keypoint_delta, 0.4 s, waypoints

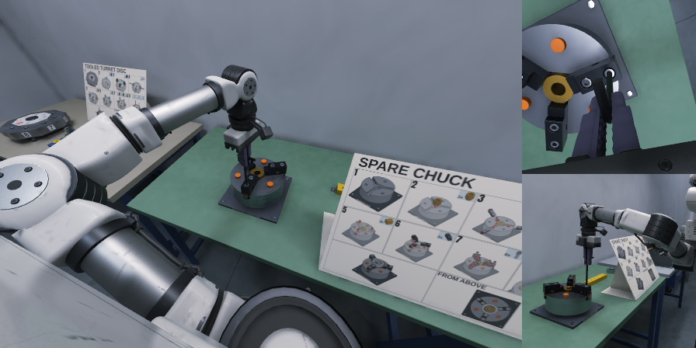R -48 349 419, 0 100 0, -52 0 -86, 8. Base. Camera 613, 0 70 72, 100 0 0

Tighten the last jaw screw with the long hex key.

R500502504480500496521500505
